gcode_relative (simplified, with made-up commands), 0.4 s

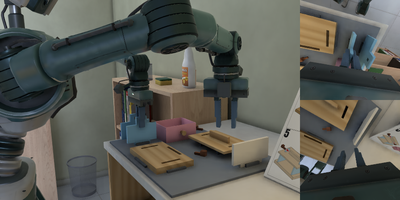R 539 -195 139, 1 -1 -100, 77 -64 1, 28. L 381 98 84, 0 0 -100, -14 99 0, 8. Base. Camera 122 -857 347, 29 94 -18, 95 -30 -4

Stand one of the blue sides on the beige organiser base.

T2 G91 G1 X-0.5 Y0.1 Z28.7 A0.0 B0.0 C0.0 S0.0
